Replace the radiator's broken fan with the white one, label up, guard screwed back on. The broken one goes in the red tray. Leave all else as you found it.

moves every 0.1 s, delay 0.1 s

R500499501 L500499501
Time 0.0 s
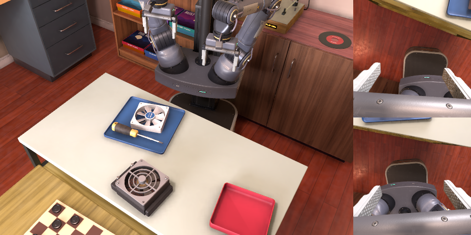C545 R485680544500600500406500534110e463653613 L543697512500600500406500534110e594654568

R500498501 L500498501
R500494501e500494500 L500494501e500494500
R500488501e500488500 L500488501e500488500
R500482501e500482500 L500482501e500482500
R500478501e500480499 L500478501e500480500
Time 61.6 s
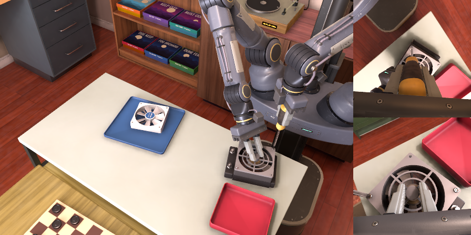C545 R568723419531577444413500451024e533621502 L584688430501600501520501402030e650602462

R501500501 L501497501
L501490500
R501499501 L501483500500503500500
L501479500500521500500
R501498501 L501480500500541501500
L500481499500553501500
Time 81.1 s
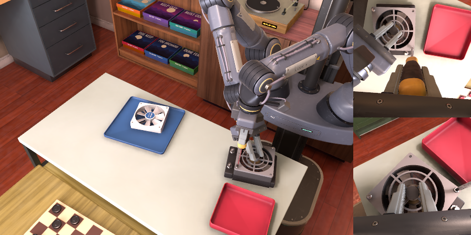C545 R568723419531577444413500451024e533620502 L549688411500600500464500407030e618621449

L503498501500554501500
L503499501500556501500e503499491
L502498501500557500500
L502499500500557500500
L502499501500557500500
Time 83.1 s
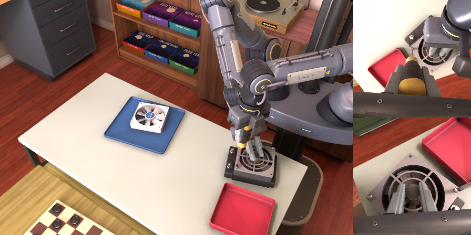C545 R568723419531577444413500451024e533620502 L550687411500600500596500528030e626625427

L502499500500557501500
L502500501500553501500
L501502501500535500500
L501504501500511500500
L500503501500480500500
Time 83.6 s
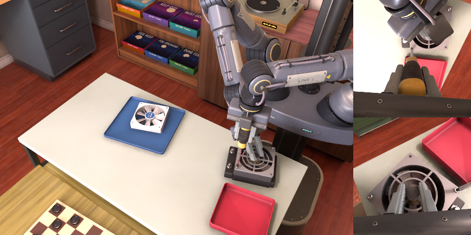C545 R568723419531577444413500451024e533620502 L550688411500600500592499460030e627627424

L502502501500457501500
L501502501500446500500
L500502501500442500500
L501502501500442500500
L502502501500442501500
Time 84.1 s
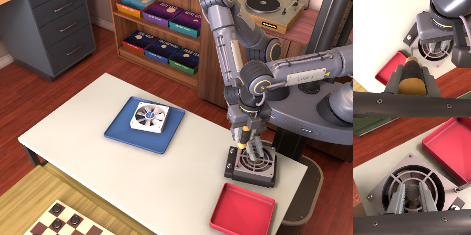C545 R568723419531577444413500451024e533620502 L550688411501600500593499536030e626625427

L502502501500443501500
L500502501500442500500
L500502501500443500500
L500502500500442500500
L502502500500442501500
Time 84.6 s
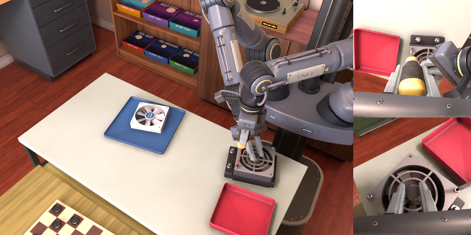C545 R568723419531577444413500451024e533620502 L550688411501600500521499598030e625623432

L500502501499442500500
L500502501499441500500
L500502501499442500500
L502502501499442501500
L500502501499443500500
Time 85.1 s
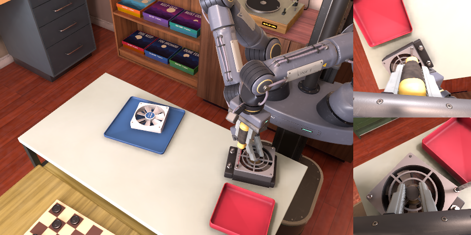C545 R568723419531577444413500451024e533620502 L550688411500600500428500570030e623622438

L501502500500442500500
L501502500500443500500
L501502500500442500500
L501502500500442500500
L501502500500442500500
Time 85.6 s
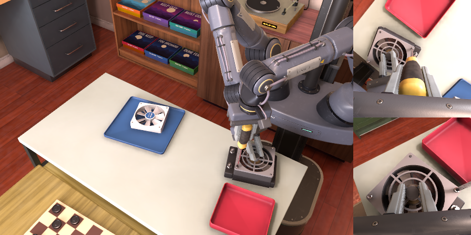C545 R568723419531577444413500451024e533620502 L550688411500600501403500477030e621621443

L501502500500443500500
L500502500500442499500
L500502500500447499500
L501502502499465500500
hold
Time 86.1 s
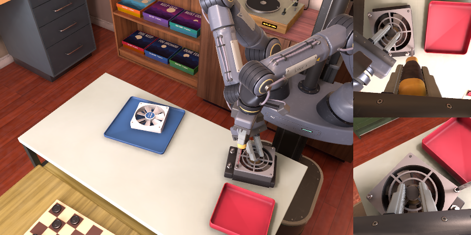C545 R568723419531577444413500451024e533620502 L550688411500600500465500406030e618622449

hold
L501502499501499500500
hold
hold
L501499501
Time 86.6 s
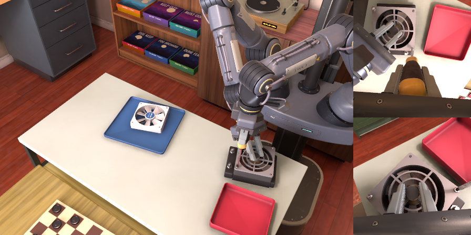C545 R568723419531577444413500451024e533620502 L550688411500600501468501405030e618622449

L501497501500503500500
L501496501500522500500
L502497501500542501500
L503498500500553501500
L503499500500556501500
L501498501500557500500
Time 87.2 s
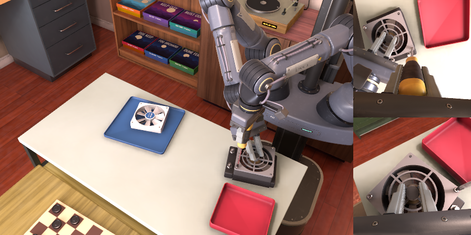C545 R568723419531577444413500451024e533620502 L550687411500600500427500432030e619621447

L502499501500555500500
L502499501500556500500
L502499501500556500500
L501499501500557500500
L503499500500557501500
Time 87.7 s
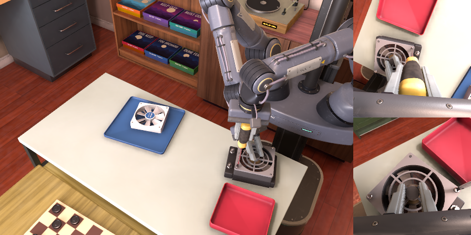C545 R568723419531577444413500451024e533620502 L550687411501600500406500534030e622621440

L503499500500557501500
L502499500500556500500
L502500500500557500500
L501499500500556500500
L500499499500556500500
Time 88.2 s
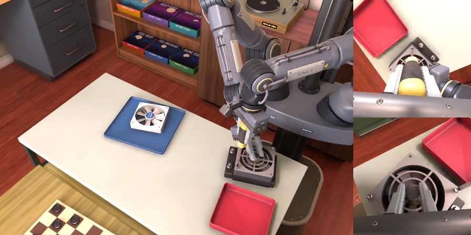C545 R568723419531577444413500451024e533620502 L550687411500600500469500595030e625622435

L500499500500557500500
L503499500500556501500
L502499500500557501500
L500499500500557500500
L500500500500557500500
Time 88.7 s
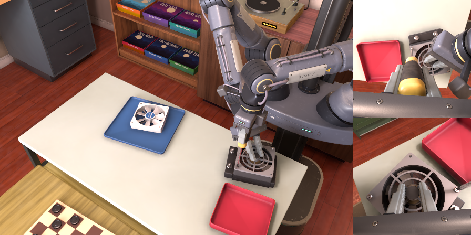C545 R568723419531577444413500451024e533620502 L550687411500600500571500571030e626624429

L501499500500557501500
L503499500500557501500
L501499501500556500500
L500500501500552500500
L500502501500534500500
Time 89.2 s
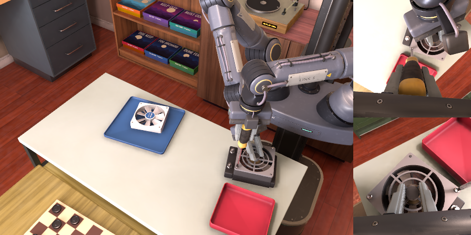C545 R568723419531577444413500451024e533620502 L550687411500600500599500487030e627626425

L502504500500511501500
L502503501500480501500
L501502501500457500500
L501502501500445500500
L501502501500443500500
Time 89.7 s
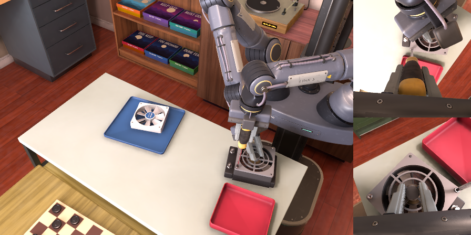C545 R568723419531577444413500451024e533620502 L550688411500600500599500486030e627626425

L501502501500442500500
L501502501500441500500
L501502500500441500500
L501502500500443500500
L500502502499443500500
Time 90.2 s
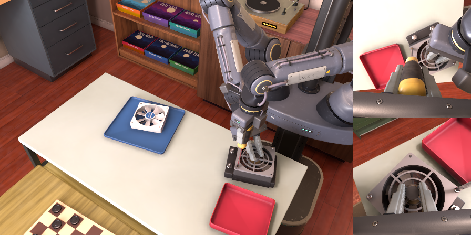C545 R568723419531577444413500451024e533620502 L550688411500600501565499576030e626624430

L501502502499442500500
L500502501499442500500
L500502500500443500500e495497514
L500502500500443500500
L500502501499443500500
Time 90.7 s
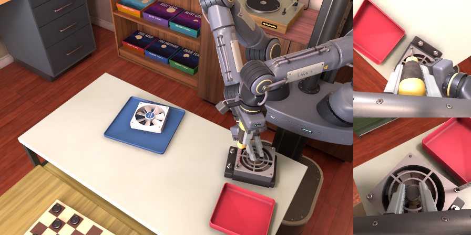C545 R568723419531577444413500451024e533620502 L550688411501600501471499596030e624622436

L501502501499442500500
L500502501499442500500
L500502501499442500500
L500502501499441500500
L502502499500442501500
